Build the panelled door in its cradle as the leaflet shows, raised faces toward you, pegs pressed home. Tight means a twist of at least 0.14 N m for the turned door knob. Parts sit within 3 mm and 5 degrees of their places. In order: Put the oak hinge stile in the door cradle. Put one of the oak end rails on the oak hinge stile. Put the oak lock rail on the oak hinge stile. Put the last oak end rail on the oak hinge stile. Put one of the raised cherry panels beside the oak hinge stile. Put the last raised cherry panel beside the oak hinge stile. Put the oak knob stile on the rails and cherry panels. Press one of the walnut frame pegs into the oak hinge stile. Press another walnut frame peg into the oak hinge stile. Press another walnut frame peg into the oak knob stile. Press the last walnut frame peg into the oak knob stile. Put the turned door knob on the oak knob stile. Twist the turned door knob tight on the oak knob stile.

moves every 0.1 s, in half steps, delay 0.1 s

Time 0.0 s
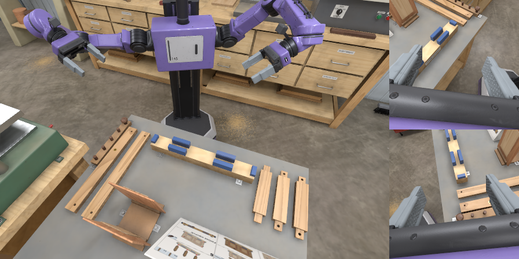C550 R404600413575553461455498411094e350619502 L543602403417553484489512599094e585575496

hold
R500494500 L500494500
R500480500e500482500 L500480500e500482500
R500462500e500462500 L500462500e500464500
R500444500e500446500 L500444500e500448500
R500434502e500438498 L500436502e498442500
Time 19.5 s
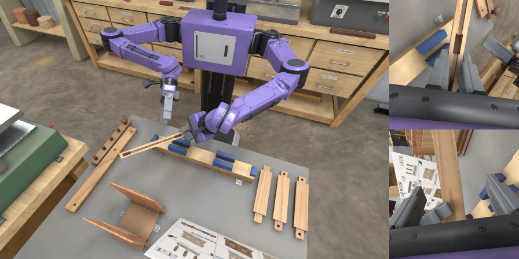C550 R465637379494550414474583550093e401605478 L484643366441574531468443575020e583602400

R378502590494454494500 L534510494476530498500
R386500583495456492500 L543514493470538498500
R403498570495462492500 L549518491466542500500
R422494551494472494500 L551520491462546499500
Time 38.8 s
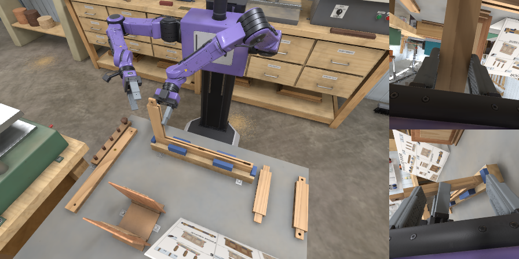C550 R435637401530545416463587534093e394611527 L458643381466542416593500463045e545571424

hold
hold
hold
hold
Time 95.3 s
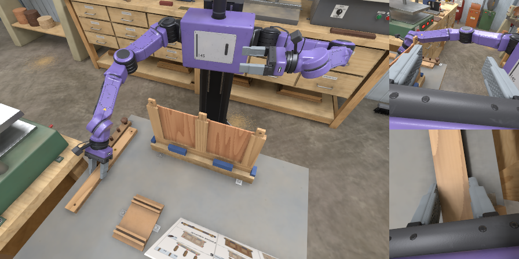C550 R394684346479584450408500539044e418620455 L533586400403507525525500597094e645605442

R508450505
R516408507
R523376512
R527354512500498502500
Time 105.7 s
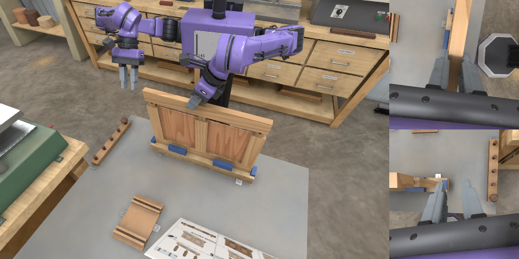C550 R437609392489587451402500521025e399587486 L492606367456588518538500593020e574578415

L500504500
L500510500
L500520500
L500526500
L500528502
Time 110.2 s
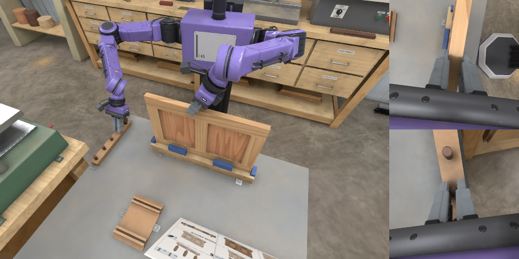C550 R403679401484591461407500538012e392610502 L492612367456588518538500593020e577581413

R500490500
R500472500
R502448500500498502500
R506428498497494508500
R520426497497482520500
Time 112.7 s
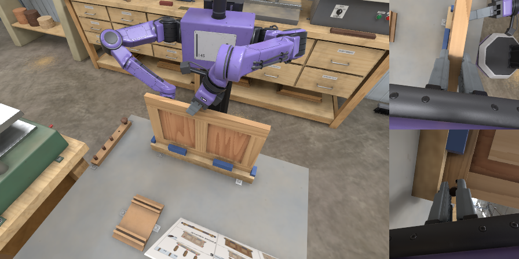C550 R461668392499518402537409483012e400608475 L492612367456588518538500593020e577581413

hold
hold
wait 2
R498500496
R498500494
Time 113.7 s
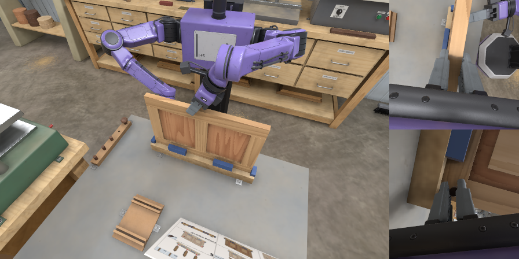C550 R462669389502518402540409484012e402608473 L492612367456588518538500593020e577581413

R497500492
hold
hold
R497500492
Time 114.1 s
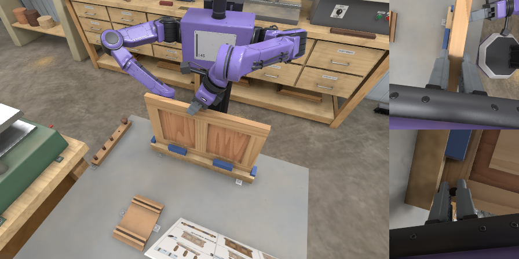C550 R461669388502518402540410484012e402607472 L492612367456588518538500593020e577581413

R495500488
R491500479
R490500473
R490500473
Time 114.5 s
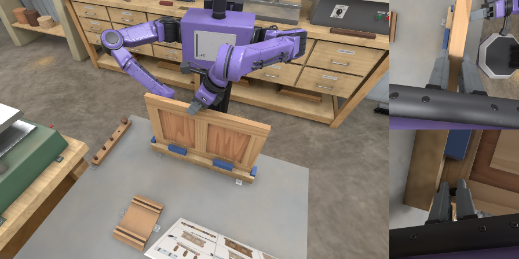C550 R461669386502518402540409484012e402607472 L492612367456588518538500593020e577581413

R490500471
R490500475500502500500 L498502498
hold
R493500487
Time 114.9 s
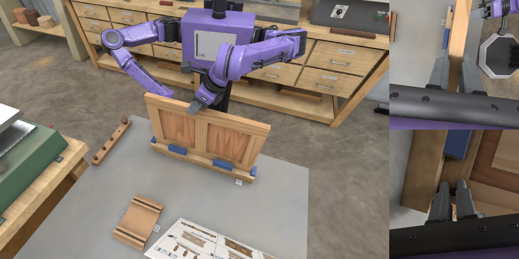C550 R460669385502518402540410484012e402607472 L492612368456588517538501593020e577581413

R496500494
R498500500
R500500504
hold
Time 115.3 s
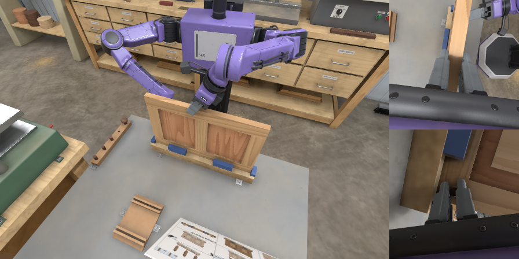C550 R460669385502518402540410484012e402607472 L492612367456588518538500593020e577581413

hold
hold
R502500504500500500510
hold
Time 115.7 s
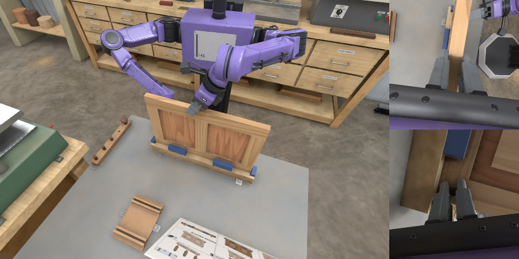C550 R460669385501518402539409484014e402607471 L492612367456588518538500593020e577581413

hold
R500498500
hold
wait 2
R501498520
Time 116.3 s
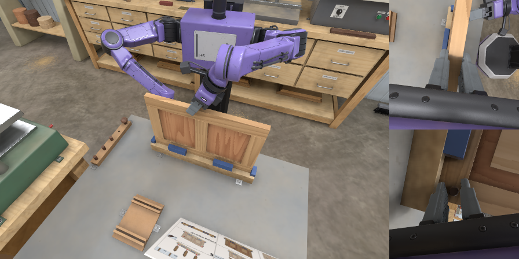C550 R461668385501518402539409484022e402607472 L492612367456588518538500593020e577581413

R499494540500504496500
R487490549503516480500
R467486542505532460500
R448484527508546440500e480514537
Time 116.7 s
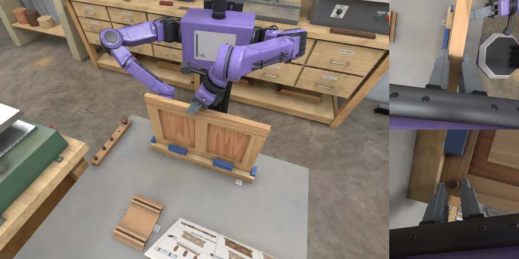C550 R460667391498519402534408482022e401607474 L492612367456588518538500593020e577581413

R437486516509554430500
R429486509509558424500
R427488507511560423503
R423490507511560423500
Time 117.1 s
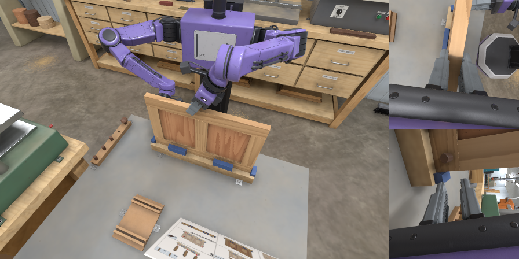C550 R450665394478528406490404474023e398609480 L492612367456588518538500593020e577581413

R421492507511560423500
R414498504511562425500
R408502502511562425500
R400508499511562423500
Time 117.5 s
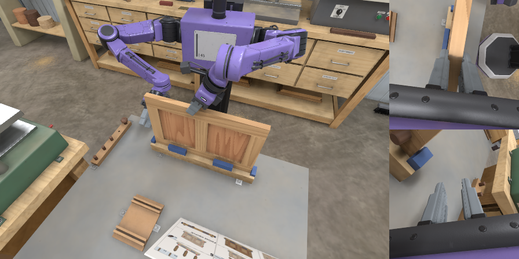C550 R437664395464546419443420480025e395608487 L492612367456588518538500593020e577581413

R396512499509560422500
R394514499509560422500
R394514499509560422500
R396512497511560423500
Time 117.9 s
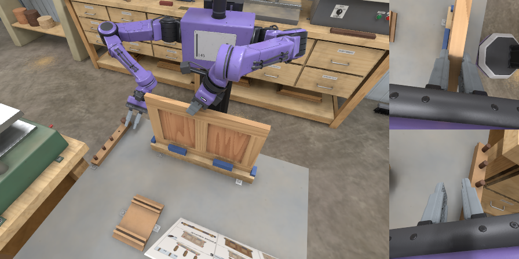C550 R420666395464566434411454502025e393608496 L492612367456588518538500593020e577581413

R400510497511558425500
R416508496508550434500
R434506498507540448500
R460502499504524468500
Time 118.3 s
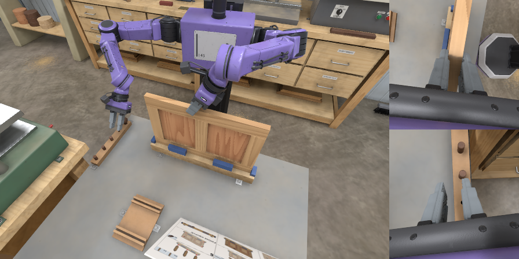C550 R404668394475582448405491530025e392608501 L492612367456588518538500593020e577581413

hold
R494500500500504494500
hold
hold
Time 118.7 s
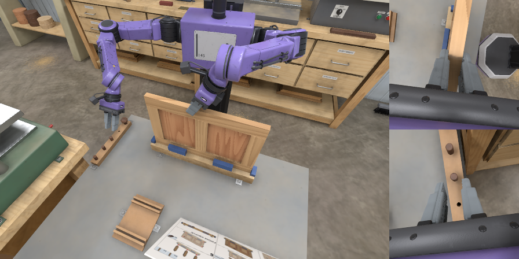C550 R400668394480585451407500537025e392608502 L492612367456588518538500593020e577581413

hold
R497516492
R493534482
R488550471
R488556465e505516462
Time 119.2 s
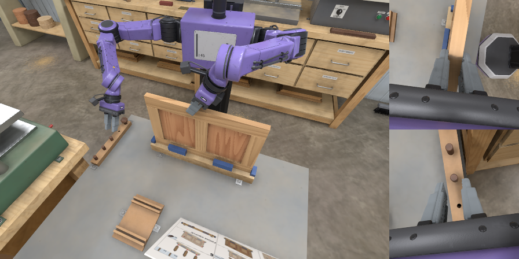C550 R400670394480585451407500538025e392609501 L492612367456588518538500593020e577581413

R490548471e506516466
R493534480e505512478
Re505506490
hold
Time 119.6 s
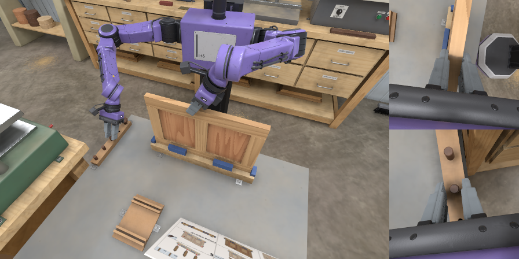C550 R398678389480585451407500538025e393611495 L492612367456588518538500593020e577581413

R498502500
hold
hold
hold
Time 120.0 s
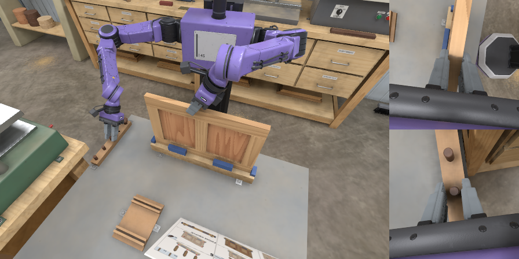C550 R398679388480585451407500537025e393611495 L492612367456588518538500593020e577581413

R500500500500500500474
hold
hold
hold
R500496500
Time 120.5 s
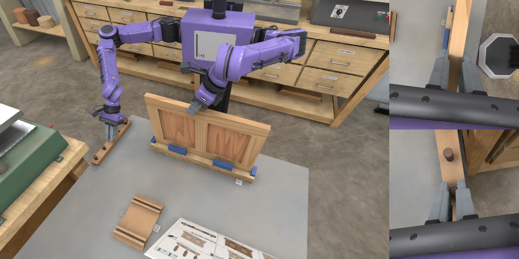C550 R398679388480585451407500537012e393611495 L492612367456588518538500593020e577581413

R500480500
R502460500
R512434503500498504500
R530418508499494508500
R569420519497488516500
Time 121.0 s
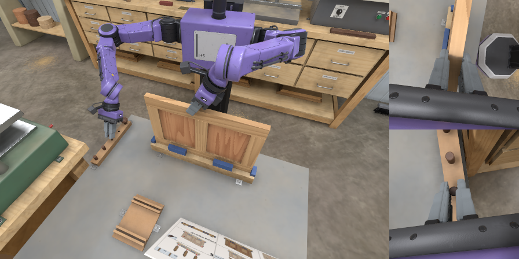C550 R398674388480585451407500537012e393610496 L492612367456588518538500593020e577581413

R606434531494482524500
R638450539492476530500
R655460544490472533500
R664466539490470535500e509486458
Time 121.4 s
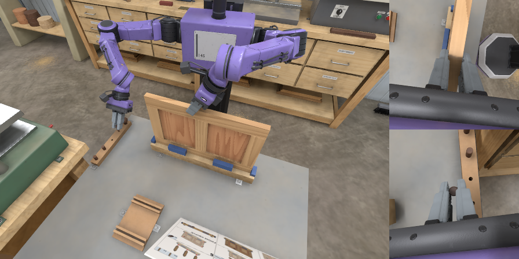C550 R412662392475581446405490529012e392607498 L492612367456588518538500593020e577581413

R666472531489468539500
R667480513489464543500
R667490495487460549500
R668498473484454553500
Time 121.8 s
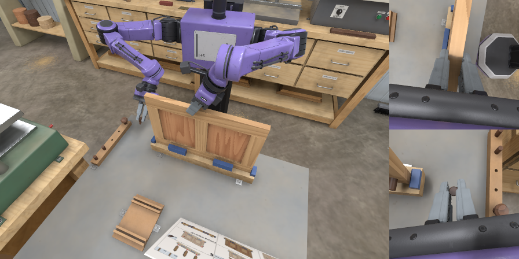C550 R439657397469571437405471514012e395603488 L492612367456588518538500593020e577581413

R669506455482450557500
R668512443482448559500
R670514439482448561500e652478360
R673516437482448563500e658484380
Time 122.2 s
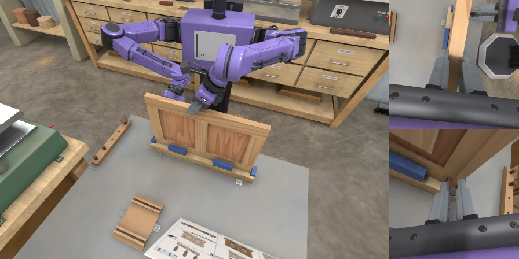C550 R466657391467555423418443494012e411597463 L492612367456588518538500593020e577581413

R675516437482446563500e667498401
R675518435482446563500
R675518437482446563500
R677518438482446563500
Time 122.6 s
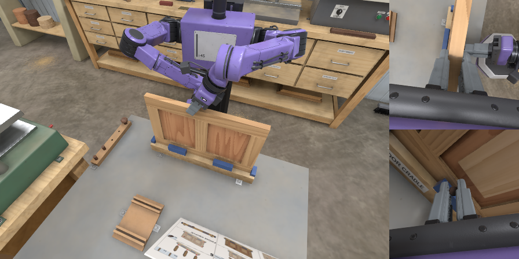C550 R493660381475536410447417481012e437595444 L492612367456588518538500593020e577581413

R676518440482446563500
R678520440484446563500
R676520440484446563500e611558491
R662520443486450557500e576580495
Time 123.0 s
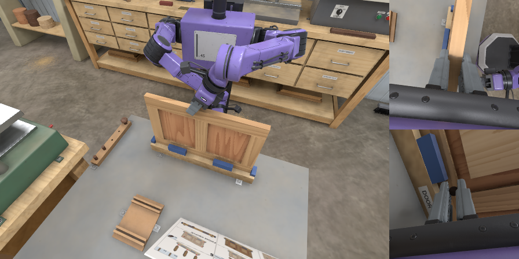C550 R522663371493521402486403480012e462599439 L492612367456588518538500593020e577581413

R640520445487456549500e546596499 Le500500500
R598520448490468535500e524596502
R559520450494480524500e512582505
R527518458497490512500e500564506
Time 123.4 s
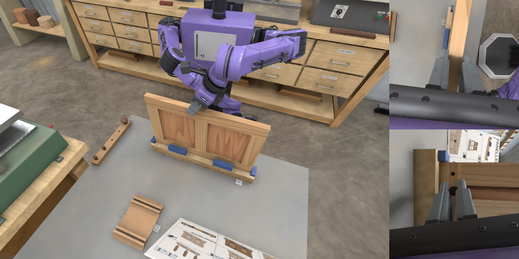C550 R546666361512514402519402488012e473612438 L492612367456588518538500593020e577581413

R508514466e500548504
R497510478
hold
hold
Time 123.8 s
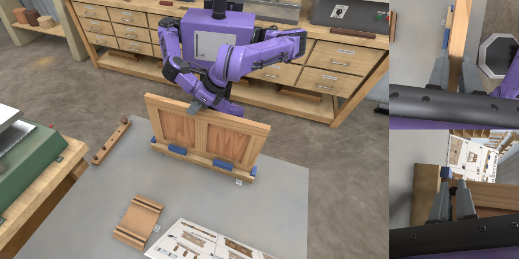C550 R550668356515513402524403491012e474621439 L492612367456588518538500593020e577581413

hold
hold
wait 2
R498500496
R498502494
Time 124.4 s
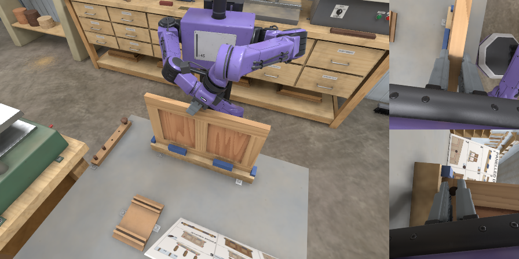C550 R550668355515513402524403490012e473621439 L492612367456588518538500593020e577581413

R497502490
R495502488
R495500488
R495500490
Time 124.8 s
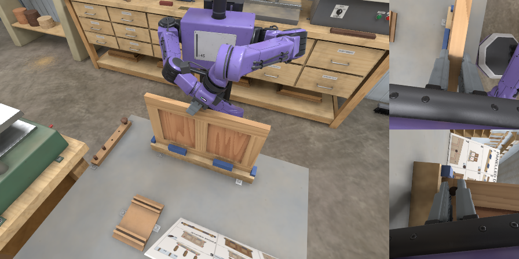C550 R549669354515513402524403491012e474622439 L492612367456588518538500593020e577581413

R496500494
hold
hold
R497500492
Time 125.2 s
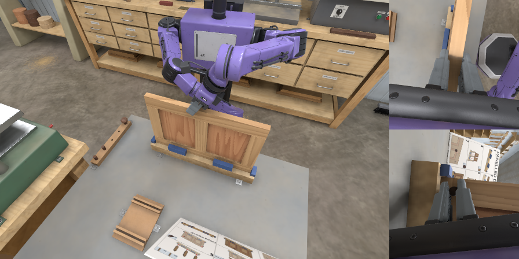C550 R549669353515513402524403491012e473622439 L492612367456588518538500593020e577581413

R495500488
R491500479
R490500473
R488500471
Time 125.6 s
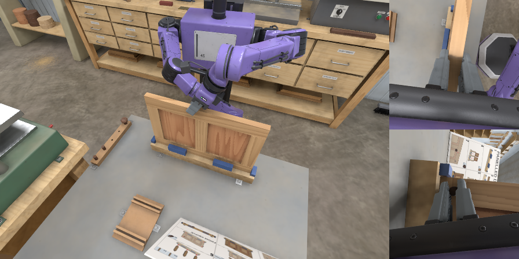C550 R548669351516514402524403490012e473622439 L492612368456588518538501593020e577581413

R490500473
R490500475
hold
R495500490
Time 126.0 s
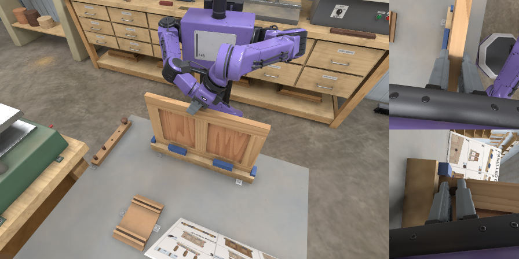C550 R548669350516514402524403490012e473623439 L492612368456588517538501593020e577581413

R496500494
R498500500
R500500504
R500500506
hold
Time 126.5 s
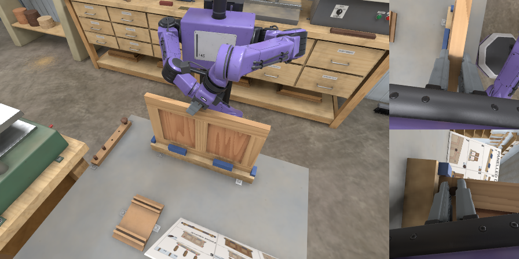C550 R548669350516514402524403490012e473622439 L492612367456588518538500593020e577581413

hold
hold
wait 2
R500500504500500500510
hold
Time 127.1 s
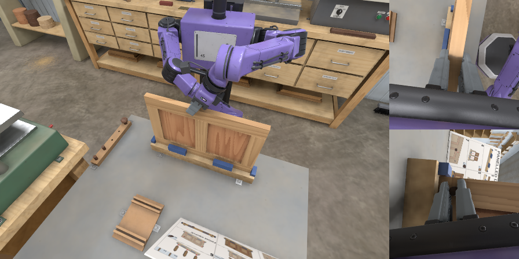C550 R548669350516513402524403491017e473622439 L492612367456588518538500593020e577581413

hold
hold
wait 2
R503498518
R503494538500502498500
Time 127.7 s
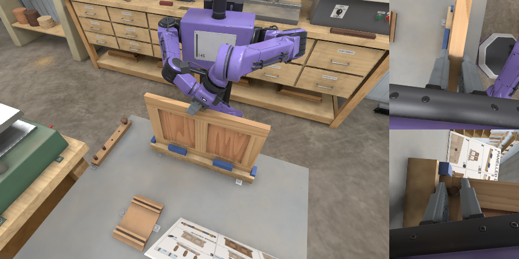C550 R547669350516513402524403491022e473622439 L492612367456588518538500593020e577581413

R486490563503508492500
R461486578505516482500
R413484576510530465500e428470493
R373484570513540451500
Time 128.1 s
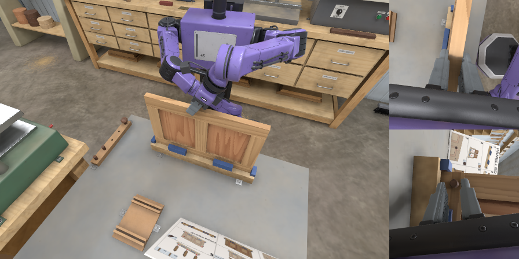C550 R546667359513514402520403489022e470619438 L492612367456588518538500593020e577581413

R344484560516550441500
R332486557516554437500
R330486557516556435500
R330486559516556435500e376490530
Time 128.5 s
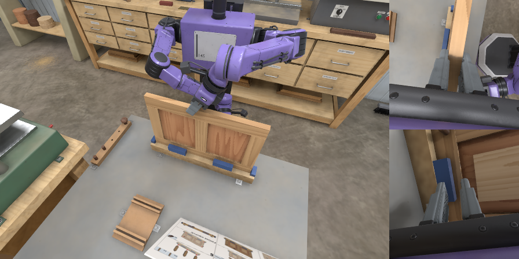C550 R524665370495521402488403480022e454614438 L492612367456588518538500593020e577581413

R332488559518556433500
R332488559518556433500
R332488559518556435500
R334488561518556435500
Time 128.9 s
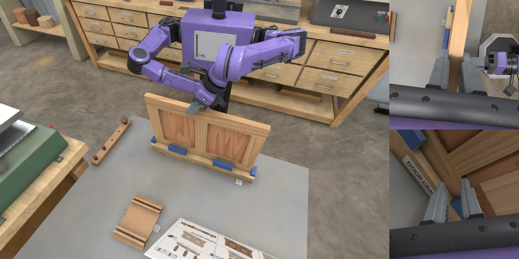C550 R498663379477536409448417480022e433613444 L492612367456588518538500593020e577581413

R336488561518556435500e367516605
R337490563518556435500e372522624
R338492559516554437500
R338494551516552441503
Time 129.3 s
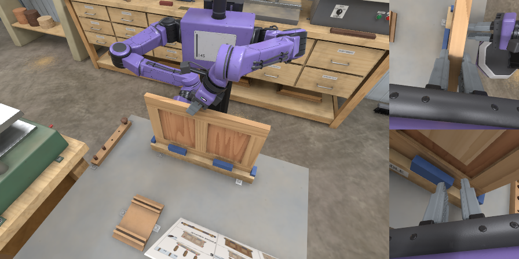C550 R468661391468557424415448496022e406616466 L492612367456588518538500593020e577581413

R339498535516548445500
R342502518513542451500
R344510496511536459500
R343516476508528466500
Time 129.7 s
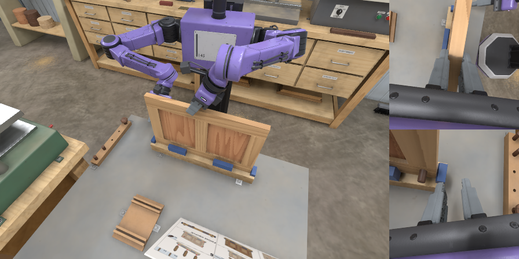C550 R443660396470572438405475516025e395617488 L492612367456588518538500593020e577581413

R344522458508524472500
R345526448508520474500e492510536
R345528444506520476500e497508514
R351526444506518476500e502514496
